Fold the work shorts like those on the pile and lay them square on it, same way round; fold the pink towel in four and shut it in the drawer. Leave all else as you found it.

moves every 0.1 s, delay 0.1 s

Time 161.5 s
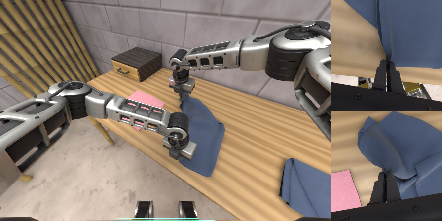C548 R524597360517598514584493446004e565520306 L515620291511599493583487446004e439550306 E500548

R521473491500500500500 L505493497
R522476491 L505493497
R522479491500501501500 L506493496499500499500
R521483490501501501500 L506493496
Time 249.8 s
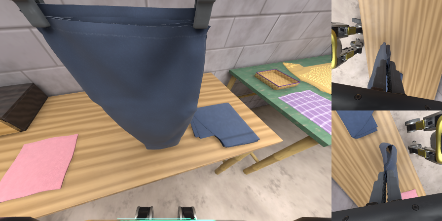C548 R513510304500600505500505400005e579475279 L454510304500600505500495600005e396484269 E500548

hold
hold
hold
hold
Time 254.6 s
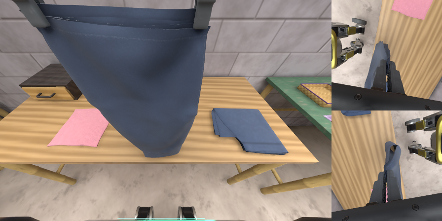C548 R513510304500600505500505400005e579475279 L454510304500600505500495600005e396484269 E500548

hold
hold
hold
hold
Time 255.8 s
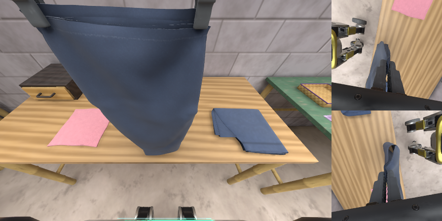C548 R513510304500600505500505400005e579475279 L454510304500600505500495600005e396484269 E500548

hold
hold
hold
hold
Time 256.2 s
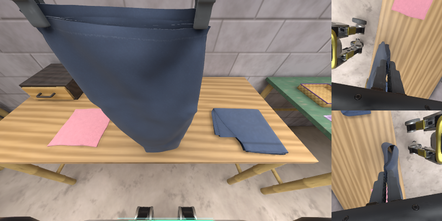C548 R513510304500600505500505400005e579475279 L454510304500600505500495600005e396484269 E500548

hold
hold
hold
hold
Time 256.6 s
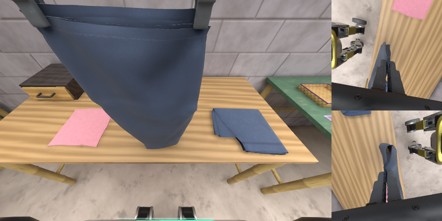C548 R513510304500600505500505400005e579475279 L454510304500600505500495600005e396484269 E500548

hold
hold
hold
hold
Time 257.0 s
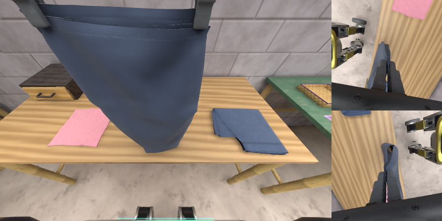C548 R513510304500600505500505400005e579475279 L454510304500600505500495600005e396484269 E500548

hold
hold
hold
hold
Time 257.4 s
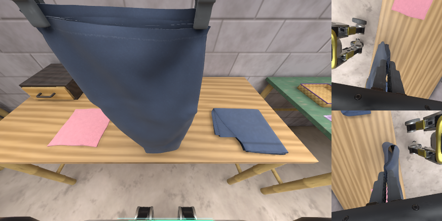C548 R513510304500600505500505400005e579475279 L454510304500600505500495600005e396484269 E500548

hold
hold
hold
hold
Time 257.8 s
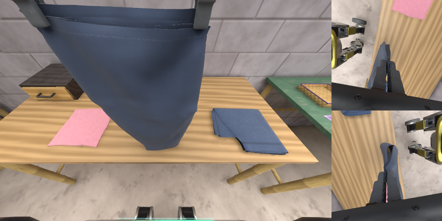C548 R513510304500600505500505400005e579475279 L454510304500600505500495600005e396484269 E500548

hold
hold
hold
hold
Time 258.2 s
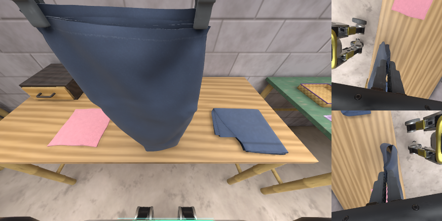C548 R513510304500600505500505400005e579475279 L454510304500600505500495600005e396484269 E500548

hold
hold
hold
hold
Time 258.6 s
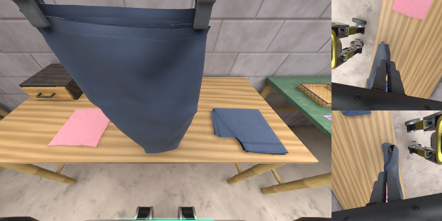C548 R513510304500600505500505400005e579475279 L454510304500600505500495600005e396484269 E500548

hold
hold
hold
hold
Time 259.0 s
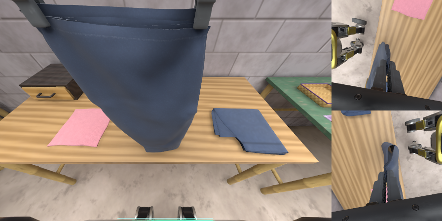C548 R513510304500600505500505400005e579475279 L454510304500600505500495600005e396484269 E500548

hold
hold
hold
hold
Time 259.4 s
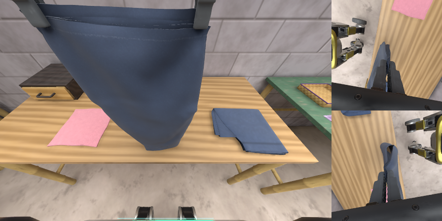C548 R513510304500600505500505400005e579475279 L454510304500600505500495600005e396484269 E500548

hold
hold
hold
hold
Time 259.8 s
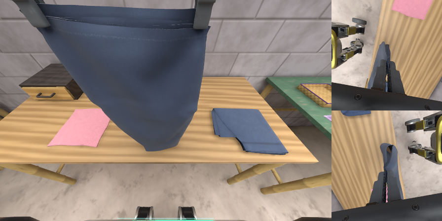C548 R513510304500600505500505400005e579475279 L454510304500600505500495600005e396484269 E500548

hold
hold
hold
hold
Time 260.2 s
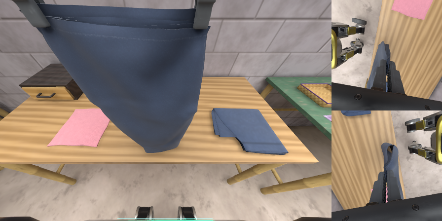C548 R513510304500600505500505400005e579475279 L454510304500600505500495600005e396484269 E500548

hold
hold
hold
hold
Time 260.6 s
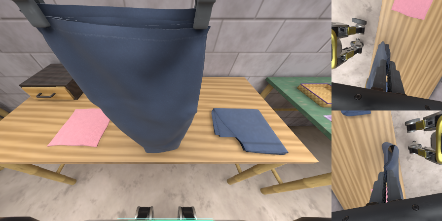C548 R513510304500600505500505400005e579475279 L454510304500600505500495600005e396484269 E500548

hold
hold
hold
hold
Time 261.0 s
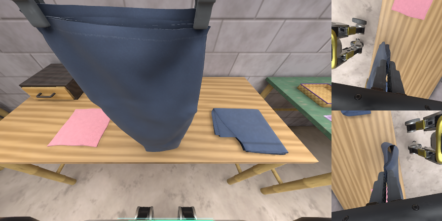C548 R513510304500600505500505400005e579475279 L454510304500600505500495600005e396484269 E500548

hold
hold
hold
hold
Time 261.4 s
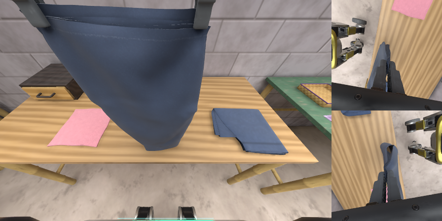C548 R513510304500600505500505400005e579475279 L454510304500600505500495600005e396484269 E500548

hold
hold
hold
hold
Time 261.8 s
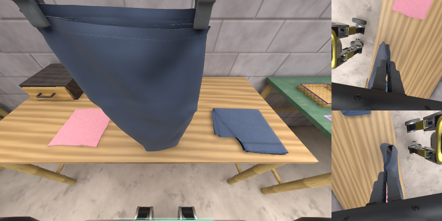C548 R513510304500600505500505400005e579475279 L454510304500600505500495600005e396484269 E500548

hold
hold
hold
hold
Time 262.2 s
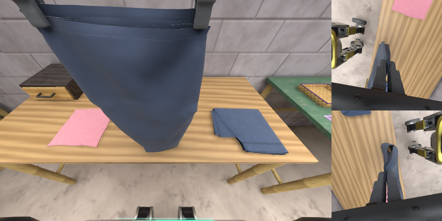C548 R513510304500600505500505400005e579475279 L454510304500600505500495600005e396484269 E500548

hold
hold
hold
hold
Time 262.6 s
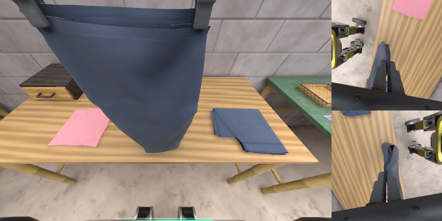C548 R513510304500600505500505400005e579475279 L454510304500600505500495600005e396484269 E500548

hold
hold
hold
hold
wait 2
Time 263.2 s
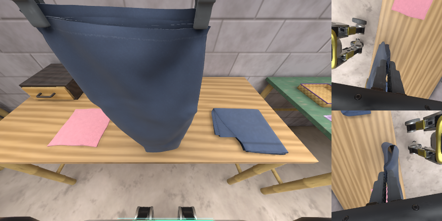C548 R513510304500600505500505400005e579475279 L454510304500600505500495600005e396484269 E500548

hold
hold
hold
hold
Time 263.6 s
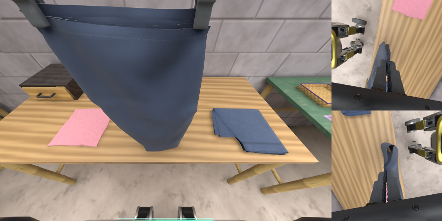C548 R513510304500600505500505400005e579475279 L454510304500600505500495600005e396484269 E500548

hold
hold
hold
hold
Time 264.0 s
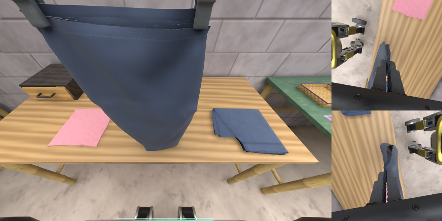C548 R513510304500600505500505400005e579475279 L454510304500600505500495600005e396484269 E500548

hold
R506500487499500500500 L506500487499500500500
R512500474497500500500 L512500474497500500500
R515499469497500500500 L515500469497500500500
R514500471497500500500 L514501471497500500500
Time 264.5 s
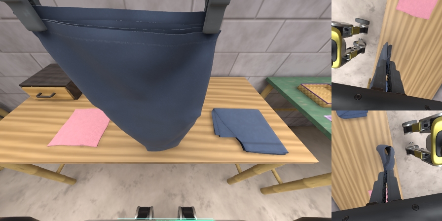C548 R516510297500600502500502400005e582476277 L457510297500600503500497600005e397483269 E500548

R512501474497500500500 L512502474497500500500
R511501476497500500500 L511502476496500500500e503493494
R511501477496500500500 L511502477496500500500
R510502479496500499500e510500491 L510502479496500500500
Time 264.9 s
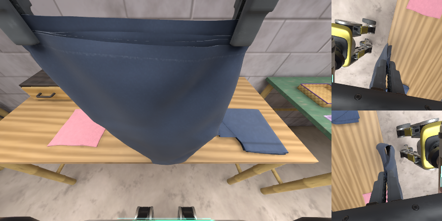C548 R521511286499600498500498400005e589476273 L462511286499600498500502600005e398480267 E500548

R508503483497500499500 L508502483497500499500
R507503485497500500500 L506503485497500499500
R506503488496500500500 L505503488497500500500
R505503490 L505504490497500500500
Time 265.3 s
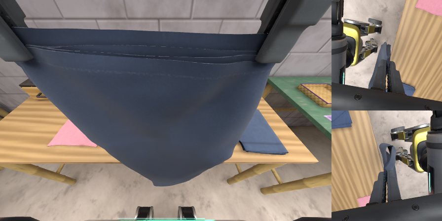C548 R525512279500600494500494400005e593477270 L466512279500600494500506600005e399479266 E500548

R504507493498500500500 L504507493
R503510494 L503511495499501500500
R502515496 L502515496
R502519497 L502519497
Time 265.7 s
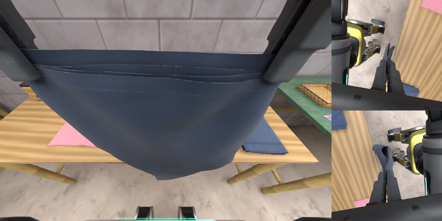C548 R526515276500600491500491400005e595478270 L467515276500600492501508600005e399479266 E500548

R502521498 L502521498e496503501
R501522498 L501522498e497503501
R501523499 L501523499e497505502
R501523500501500500500e503504501 L501524501501499500500e497506503
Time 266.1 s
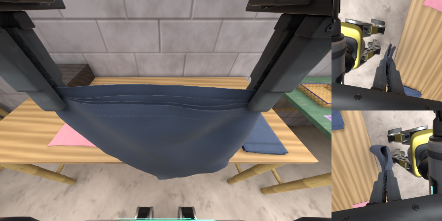C548 R527525275500600491500491400005e598481271 L468525275500600492501508600005e398480267 E500548

R501524501e503504501 L501524501e497506504
R501525502502500500500 L500525501501500500500e497506505
R501527502 L500527502e498506506
R500528503 L501528503501500500500
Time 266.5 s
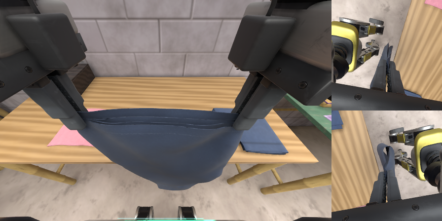C548 R527536275500600493500493400005e599483272 L468536276500600493501507600005e397483269 E500548

R500529504501500500500 L501530504502500500500
R500528504 L501528504
R500518502501500500500 L500518502
hold
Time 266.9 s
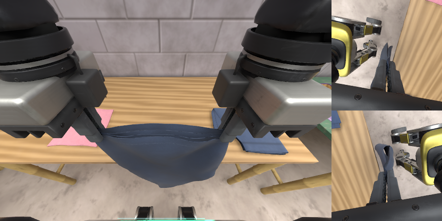C548 R527548277500600494500494400005e599487276 L469548277499600494501506600005e397486273 E500548

hold
L500499500
hold
hold
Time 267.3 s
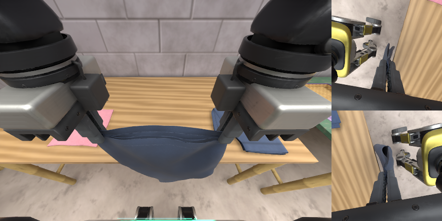C548 R527548277500600495499495400005e599487276 L468548277500600495501505600005e397486273 E500548

hold
R501499500 L500499501
hold
hold
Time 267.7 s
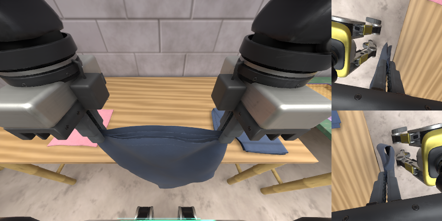C548 R528548277500600495499495400005e599487276 L469548277500600495501505600005e397486273 E500548

hold
hold
hold
hold
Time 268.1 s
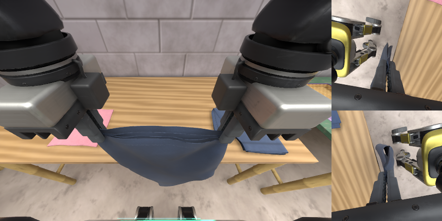C548 R528548277500600495499495400005e599487276 L468548277500600495501505600005e397486273 E500548

hold
hold
hold
hold
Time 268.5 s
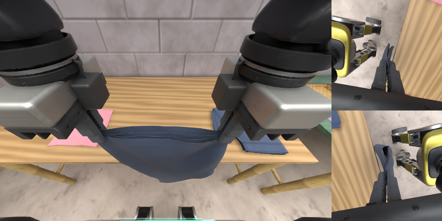C548 R528548277500600495499495400005e599487276 L468548277500600495501505600005e397486273 E500548

hold
hold
hold
hold
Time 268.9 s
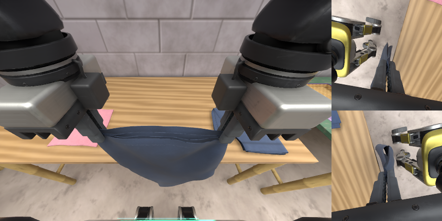C548 R528548277500600495499495400005e599487276 L468548277500600495501505600005e397486273 E500548

hold
hold
hold
hold
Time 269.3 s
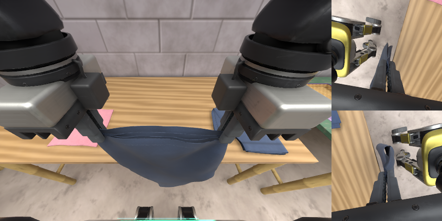C548 R528548277500600495500495400005e599487276 L468548277500600495501505600005e397486273 E500548

hold
hold
hold
hold
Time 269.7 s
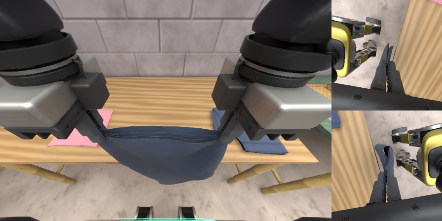C548 R528548277500600495500495400005e599487276 L468548277500600495501505600005e397486273 E500548

hold
hold
hold
hold
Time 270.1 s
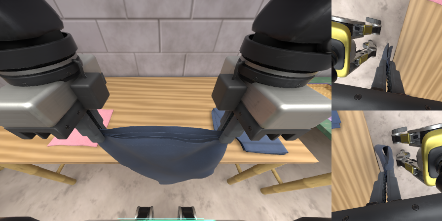C548 R528548277500600495500495400005e599487276 L468548277500600495501505600005e397486273 E500548

hold
hold
hold
hold
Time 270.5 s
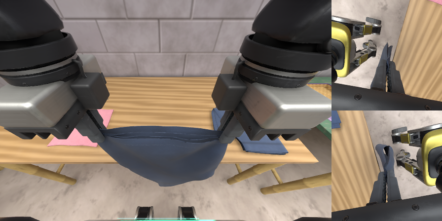C548 R528548277500600495499495400005e599487276 L468548277500600495501505600005e397486273 E500548

hold
hold
hold
hold
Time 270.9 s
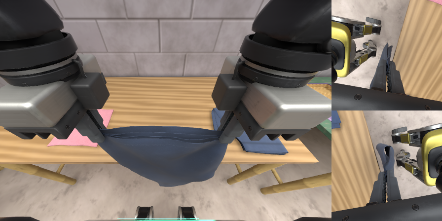C548 R528548277500600495499495400005e599487276 L468548277500600495501505600005e397486273 E500548

B506500500
B520500500
R500500502 B536500500
B548500499
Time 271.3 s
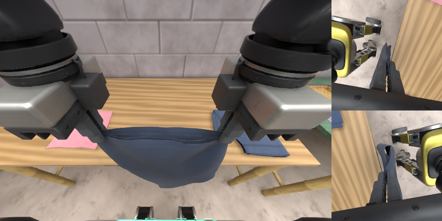C548 R528548277500600495500495400005e599487275 L468548278500600495501505600005e397486273 E500548

B552500499
B549500500
B538500500
B523500500
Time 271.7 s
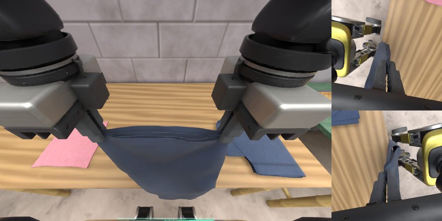C548 R528548277500600494499494400005e599487273 L468548277500600494501506600005e397486271 E500548

hold
hold
hold
hold
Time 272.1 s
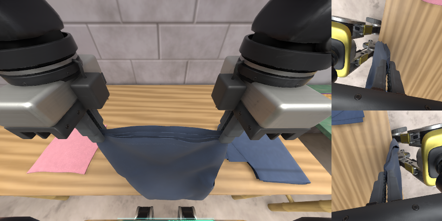C548 R528548277500600495500495400005e599487277 L468548277500600495501505600005e397486274 E500548

hold
hold
hold
R500500500
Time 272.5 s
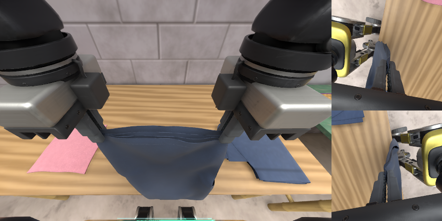C548 R528548277500600495500495400005e599487276 L468548277500600495501505600005e397486273 E500548

hold
L500500500
hold
hold
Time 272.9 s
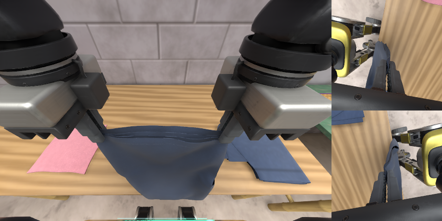C548 R528548277500600495499495400005e599487276 L469548277500600495501505600005e397486273 E500548

hold
hold
hold
hold
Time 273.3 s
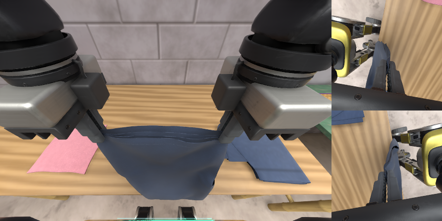C548 R528548277500600495500495400005e599487276 L469548277500600495501505600005e397486273 E500548

hold
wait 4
R500508509499500500500 L500508509499500500500
R500516519498500500500 L500516519498500500500
R500520524497500500500 L500520524497500500500
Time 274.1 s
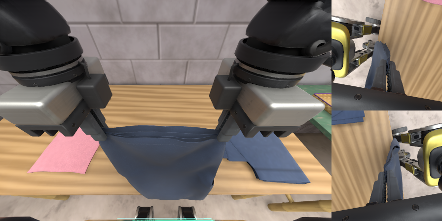C548 R528551279500600494500494400005e599488277 L469550280499600494501506600005e397487275 E500548

R500520524498500500500 L500520523498500500500
R500520522498500500500 L500520522498500500500
R500520522498500500500 L500521523
R500521523498500500500 L500522523498500500500e504510512
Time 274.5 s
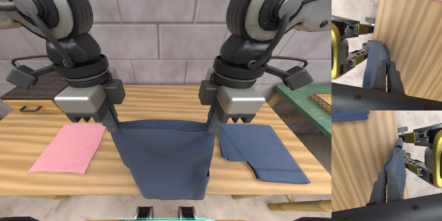C548 R528559289500599490500490401005e598494283 L469559290499599490501510599005e399493281 E500548

R500521523498500500500 L500521523e505509511
R500521523 L499521523498500500500e506511512
R499522523499500501500 L500522523498500500500e505512512
R499522524498500501500e494511510 L500522523e506512512
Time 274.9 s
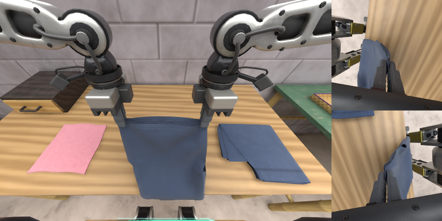C548 R528569299500599487500487401005e596500288 L469569299499599486501514599005e401497286 E500548

R500523524 L500522523499500500500e506512512
R500523523499500500500 L500523523e507513512
R500524523499500500500 L500524523499500500500e508514512
R500524524 L500524524499500500500e509514512
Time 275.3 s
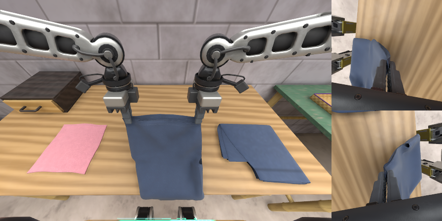C548 R528579309500599484500484401005e594505292 L469579309499599485501515599005e404503292 E500548

R500524524499500500500 L500524524499500500500e509514511
R500524523 L500525524499500500500e510515511
R500524523499500500500 L500525523499500499500e510516511
R500524523499500500500 L500524523499500500500
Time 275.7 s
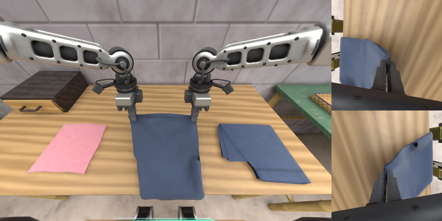C548 R528589319500598482500482402005e589512297 L469589319500598482501518598005e409509297 E500548

R500526523 L499525523499500500500
R500527524499500500500 L500526524498500500500
R500526524498500500500 L500527524
R500527525498500500500 L500527524498500500500
